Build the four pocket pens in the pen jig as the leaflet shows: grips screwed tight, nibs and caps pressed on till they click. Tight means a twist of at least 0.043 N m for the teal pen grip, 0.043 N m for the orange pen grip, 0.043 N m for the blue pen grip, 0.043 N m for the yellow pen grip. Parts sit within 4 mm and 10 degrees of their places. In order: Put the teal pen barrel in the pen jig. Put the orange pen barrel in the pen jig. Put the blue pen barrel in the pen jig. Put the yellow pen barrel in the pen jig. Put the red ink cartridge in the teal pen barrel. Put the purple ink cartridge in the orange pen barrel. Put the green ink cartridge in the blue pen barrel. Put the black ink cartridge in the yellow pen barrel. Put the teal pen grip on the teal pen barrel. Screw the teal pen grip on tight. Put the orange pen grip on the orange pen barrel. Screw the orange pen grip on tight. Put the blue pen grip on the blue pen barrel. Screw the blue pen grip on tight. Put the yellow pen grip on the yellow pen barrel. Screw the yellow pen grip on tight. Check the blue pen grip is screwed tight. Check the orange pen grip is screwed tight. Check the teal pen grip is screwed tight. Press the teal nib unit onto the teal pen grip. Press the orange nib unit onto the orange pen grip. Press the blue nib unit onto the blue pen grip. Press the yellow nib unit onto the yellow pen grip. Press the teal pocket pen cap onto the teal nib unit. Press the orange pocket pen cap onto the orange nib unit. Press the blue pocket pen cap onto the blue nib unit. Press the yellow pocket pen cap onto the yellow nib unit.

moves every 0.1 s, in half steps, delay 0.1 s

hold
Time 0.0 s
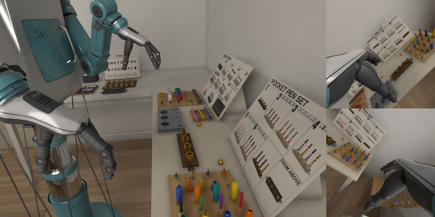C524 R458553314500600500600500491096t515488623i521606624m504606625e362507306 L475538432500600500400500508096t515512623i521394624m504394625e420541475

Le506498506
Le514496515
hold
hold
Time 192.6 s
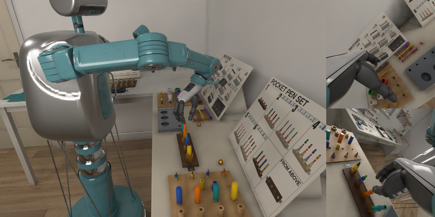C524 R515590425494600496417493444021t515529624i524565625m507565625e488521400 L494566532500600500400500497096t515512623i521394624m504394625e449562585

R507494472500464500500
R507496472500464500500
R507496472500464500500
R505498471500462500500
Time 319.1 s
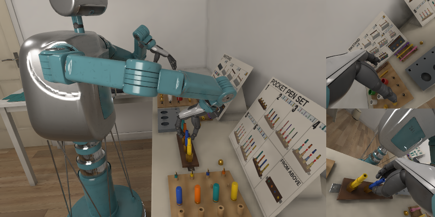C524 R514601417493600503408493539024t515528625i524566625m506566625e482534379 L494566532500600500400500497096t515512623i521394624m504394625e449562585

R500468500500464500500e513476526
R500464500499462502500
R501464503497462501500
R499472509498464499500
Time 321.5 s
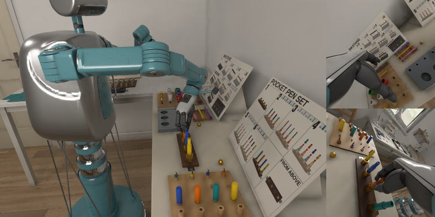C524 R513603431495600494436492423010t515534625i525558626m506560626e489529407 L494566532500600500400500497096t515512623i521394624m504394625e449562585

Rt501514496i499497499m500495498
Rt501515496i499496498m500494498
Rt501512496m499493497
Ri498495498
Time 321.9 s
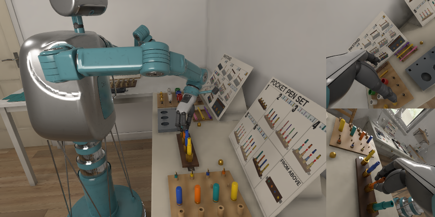C524 R513603431495600494436492423007t515537625i524558625m506560626e489529407 L494566532500600500400500497096t515512623i521394624m504394625e449562585

Rt501512496
R500500500500504500500t501514496i498493498m500492497
R500500500500524500500t502520493i498491497m500489496
R501500498500550500500m500489495
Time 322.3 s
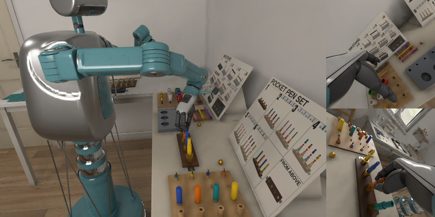C524 R513603431495600494431492428007t515537625i523558625m506560626e489530406 L494566532500600500400500497096t515512623i521394624m504394625e449562585

R502502497500576500500
R499502497500594500500
R498500496503600499500t504521492m499488495
R498500499503598499500
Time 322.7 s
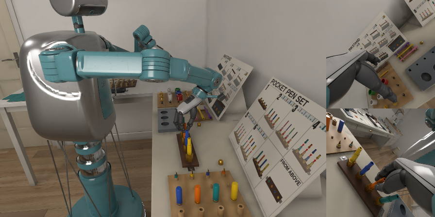C524 R513603431493600499401493485006t511537624i523557625m506559625e488534400 L494566532500600500400500497096t515512623i521394624m504394625e449562585

R498500499500584500500e490500441
R498500499502566501500t510520492m500488494
R499500502502538501500
Rt511520492i498491496
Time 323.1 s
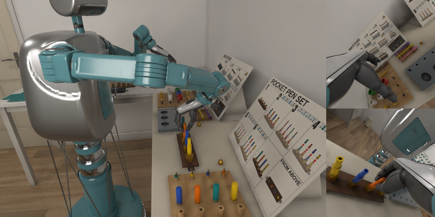C524 R513603431493600503406493533005t509538624i524557625m507558625e486534390 L494566532500600500400500497096t515512623i521394624m504394625e449562585

hold
hold
Rt512521492
hold
hold
Rt513521492
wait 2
R498498499t507511497i499495499m499495498
Rt499500500i500499500m500500501
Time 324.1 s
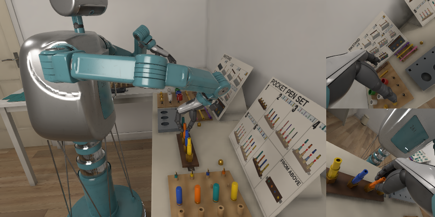C524 R513603431493600503406492533006t511537624i524558625m507558625e486534390 L494566532500600500400500497096t515512623i521394624m504394625e449562585

Rt500499500i500501500m500501500
Rt500499500i500502500m500502500
Rt501499500i500503500m500502499
Rt501498500i500503500m500503500
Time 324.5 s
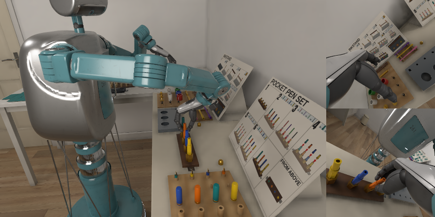C524 R513603431493600503406492533011t509535624i524560625m507561626e486534389 L494566532500600500400500497096t515512623i521394624m504394625e449562585

Rt503492500i500507500m500506500
Rt504493500i500505500m500504500
Rt504495500
Rm500501500
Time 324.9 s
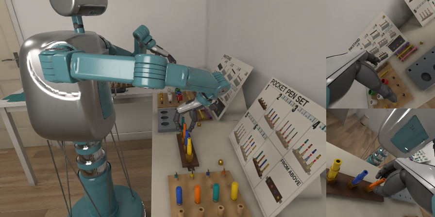C524 R513603430493600503406492533023t513528624i524566625m507565625e486534389 L494566532500600500400500497096t515512623i521394624m504394625e449562585

Ri499500500
Rt501500500
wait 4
R500492500500486500500
R502482501500472500500
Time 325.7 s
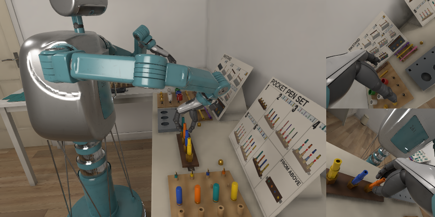C524 R513603430493600503405492530023t515528624i523566625m507566626e486534390 L494566532500600500400500497096t515512623i521394624m504394625e449562585

R501474503498466499500
R499468502498464499500
R500464500500464500500
R501464503500466500500
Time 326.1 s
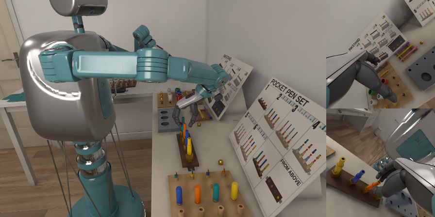C524 R513596431493600500400493504023t515528624i523566625m507566626e488530395 L494566532500600500400500497096t515512623i521394624m504394625e449562585

R499470509499466502500
R499478518499466502500
R498488531500466500500
R498494540500466500500
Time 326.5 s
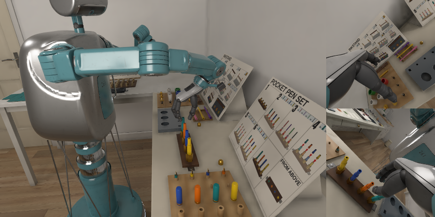C524 R513591434493600499403492478023t515528624i523566625m507566626e489527402 L494566532500600500400500497096t515512623i521394624m504394625e449562585

R497500545498466499500
R497504545498466499500
R498512536500464500500
R498518524500466500500
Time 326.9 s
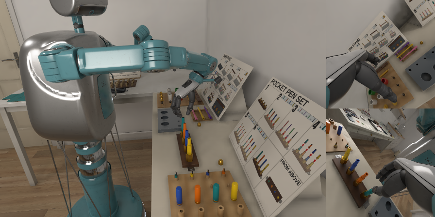C524 R513592443493600496412492453023t515528624i523566625m507566626e489528413 L494566532500600500400500497096t515512623i521394624m504394625e449562585

R499524513500466500500
R500528504500466500500
R500530500500466500500
R500530500500466500500
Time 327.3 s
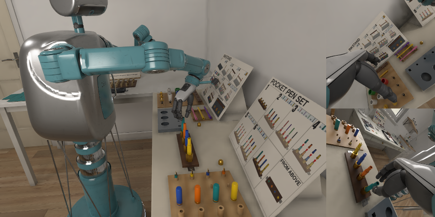C524 R513598445494600494427492432023t515528624i523566625m507566626e489530417 L494566532500600500400500497096t515512623i521394624m504394625e449562585

R499526502500466500500
R499522502500468500500t500503500i500498500m500497500
R500516500501480498500t500505500i500496500m500494500
R500510500t500505500i500496500
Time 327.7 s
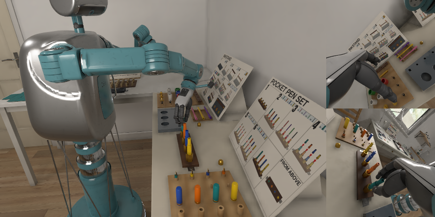C524 R513603445496600494443492418019t515530624i523564625m507563626e489531418 L494566532500600500400500497096t515512623i521394624m504394625e449562585

R500506500t500505500i500495500m500494500
R500502500500500500500t500504500i500495500m500494500
Rt500502500i500495500m500497500
Rt500499500i500495500m500500499
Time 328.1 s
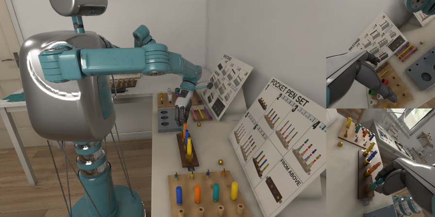C524 R513603445496600494443493418010t515533625i524558626m507558626e489531418 L494566532500600500400500497096t515512623i521394624m504394625e449562585

R500502500t500505498i500499499m499497498
Rt501510497i499498499m499494498
Rt501512497
Rt501510497i499496498
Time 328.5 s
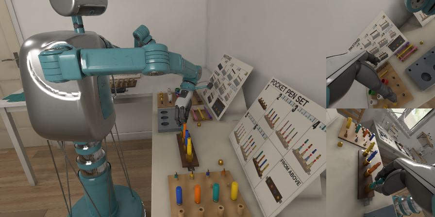C524 R513603445496600494443493418008t515535624i524559626m506557626e489531418 L494566532500600500400500497096t515512623i521394624m504394625e449562585

Rm500495498
hold
R500500500500504500500t501510497i499495498m500494497
R501500498500526500500t501513496i499493498m500492496
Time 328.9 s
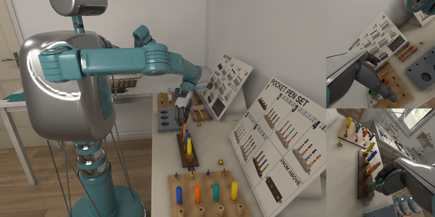C524 R513603445496600494442493419008t515535624i524558625m506557626e489532418 L494566532500600500400500497096t515512623i521394624m504394625e449562585

R503500499500552500500t501514496
R502500497500576500500
R502500497500592500500t502516495i498493498m499491496e501514478
R502500497500600500500t503518493i498492497m499489495
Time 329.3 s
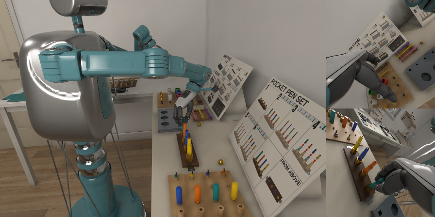C524 R513603445493600497409493458007t513535624i524556625m507558626e489535416 L494566532500600500400500497096t515512623i521394624m504394625e449562585

R501500498500598500500t505520492m498487494
R501500498502586501500t507519493i498492497
R499500497502566501500t509518494
R500500500500538500500t511517494i498492497
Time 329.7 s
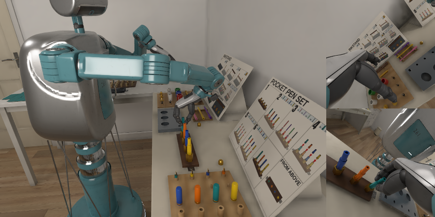C524 R513604445493600501402492520004t509538623i524557625m505557626e489536403 L494566532500600500400500497096t515512623i521394624m504394625e449562585

hold
Rt512517494i498490496m501490495
R499500497
Ri497489495m500492496
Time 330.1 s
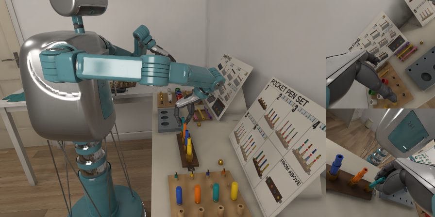C524 R513604445493600502404492525003t510538623i525557625m507554625e488536402 L494566532500600500400500497096t515512623i521394624m504394625e449562585

hold
Rt512518493
hold
R500500496500500500500t513518493i497488496
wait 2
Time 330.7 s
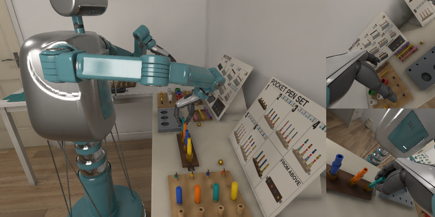C524 R513603445493600502404492525004t513537624i525558625m506555625e488536402 L494566532500600500400500497096t515512623i521394624m504394625e449562585

hold
R498498496t505510497i498493497m500496498
Rt499500500i500500499m500499500
Rt500499500i500501500m500501500
Ri500502500m500501499
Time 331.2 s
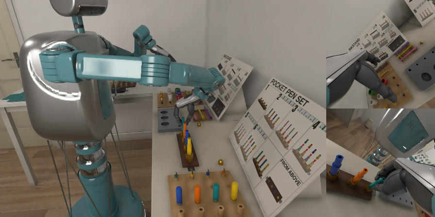C524 R513603445493600502404492525008t512535624i525559625m506557626e488536401 L494566532500600500400500497096t515512623i521394624m504394625e449562585

Rt501499499i500503500m500501499
R501500498t501498499i500503500m500502499
Rt502493500i500507500m500509500
Ri499505500m500510500
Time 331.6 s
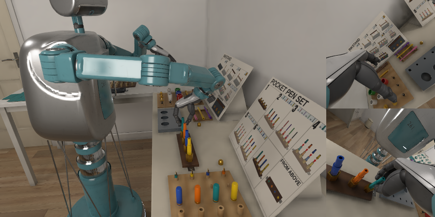C524 R513603444493600502404492525015t513532623i525563625m506561625e488536401 L494566532500600500400500497096t515512623i521394624m504394625e449562585

Rt501496501i499503500m500506500
hold
Rm501499500
Rt501500500
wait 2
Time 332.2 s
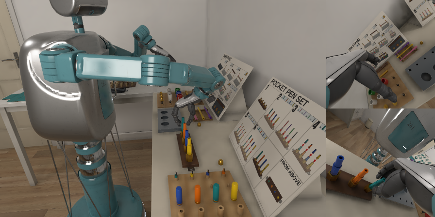C524 R513603445493600502404492525024t515528624i524566625m507566625e488536401 L494566532500600500400500497096t515512623i521394624m504394625e449562585

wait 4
R500486500
R500472500
R500460500
R500456500
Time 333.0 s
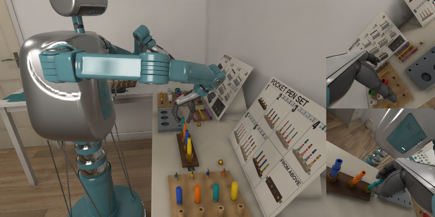C524 R513598445493600502404493525024t515528624i524566625m507566625e488533400 L494566532500600500400500497096t515512623i521394624m504394625e449562585

R500460500
R500472500
R500486500
hold
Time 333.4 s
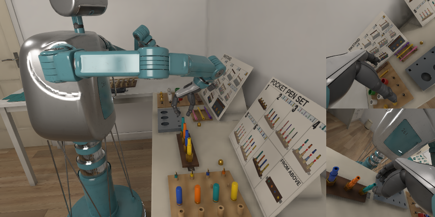C524 R513592445493600502404493525024t515528624i524566625m507566625e488530399 L494566532500600500400500497096t515512623i521394624m504394625e449562585

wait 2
Rt500496501i500505502m499496498
Rt500484502i498519503m498484486
Rt500471501i497530501m499479469
Rt500468498i494530497m500483461
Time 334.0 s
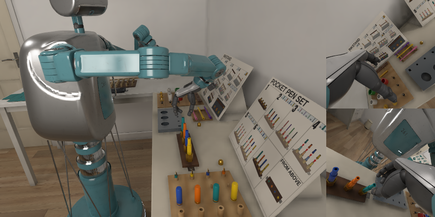C524 R513592445493600502404492525040t515512626i522586628m505550609e488530399 L494566532500600500400500497096t515512623i521394624m504394625e449562585

Rt500475497i494520496m501495467
Ri495509497m501499482
Rm501500493
Rm500500497
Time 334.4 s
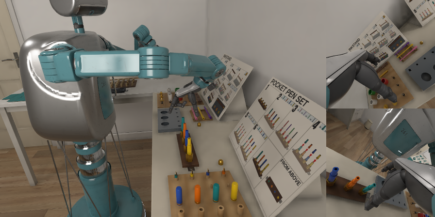C524 R513592445493600502404492525071t515488623i516605624m506543576e488530399 L494566532500600500400500497096t515512623i521394624m504394625e449562585

R499500497500498500500t500507502i499498501
R498498487500486500500t500513502i499492502
R497498477501472498500t500515501i500489501
R494498474503464499500t500511500i500487501
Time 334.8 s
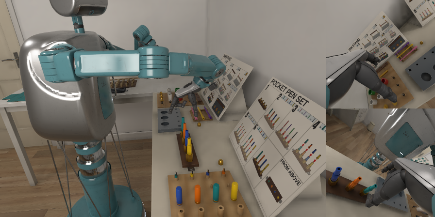C524 R512591442493600501401493515056t515500625i515597626m506544574e488529399 L494566532500600500400500497096t515512623i521394624m504394625e449562585

R494498471502464501500t500508500i500489500
R495498469500464500500t500511500i500489500
R496498470501464498500t500511500i500490500
R495498472501464498500t500510500i500489500e499484495
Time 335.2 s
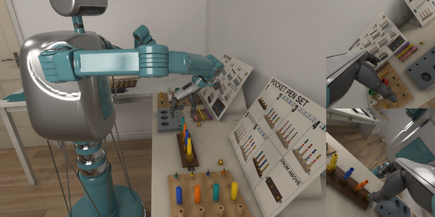C524 R511591435493600501401493487036t515512625i515583626m506544574e488528398 L494566532500600500400500497096t515512623i521394624m504394625e449562585

R494498471500464500500t500509500i500489500e499476497
R494498471500464500500t500509500i500488500e499474497
R494500471500464500500t500509500i500488500e498480492
R495500469500464500500i500493500
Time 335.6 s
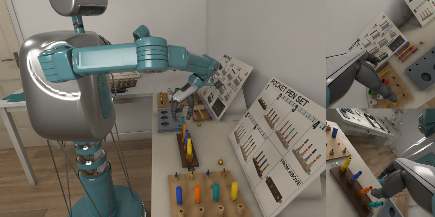C524 R510591429493600499408494461018t515523625i515569626m506544574e488523396 L494566532500600500400500497096t515512623i521394624m504394625e449562585

R495500469502464501500t500505499i500496499
R495500472503464499500t500503499i500496499e495476485
R495500472501464498500t501507498i501492498m500500498e494468490
R494500471500464500500t500501500i500499500m501500500
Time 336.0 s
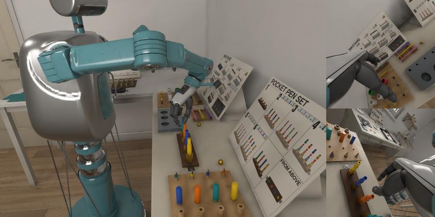C524 R509591423494600499422495437009t515529624i516562625m506544574e487519393 L494566532500600500400500497096t515512623i521394624m504394625e449562585

R495500469500464500500t500505499i500496499m500500499
R496502470501464498500t499499501i499504501m500500501
R495502472501464498500
R494500471500464500500
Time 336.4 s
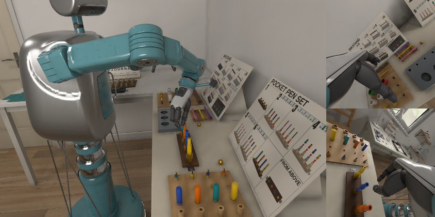C524 R507591416495600498442496418008t515530624i515563625m506544574e485516388 L494566532500600500400500497096t515512623i521394624m504394625e449562585

R494500471500464500500t500499500
R495502469502464501500
R494502471503464499500
R494504471501464498500
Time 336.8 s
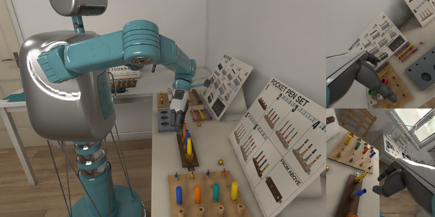C524 R506591410496600498467497406009t515530624i515564625m506544574e482514382 L494566532500600500400500497096t515512623i521394624m504394625e449562585

R495504469500464500500
R496502470500464500500
R495504472500464500500
R494504471501464498500
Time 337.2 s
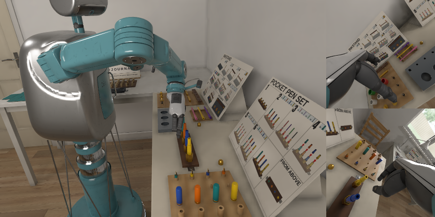C524 R505592403497600497494497400009t515530624i515564625m506544574e478512375 L494566532500600500400500497096t515512623i521394624m504394625e449562585

R495504469503464499500
R495504469502464501500
R495506472501464498500
R494506471501464498500
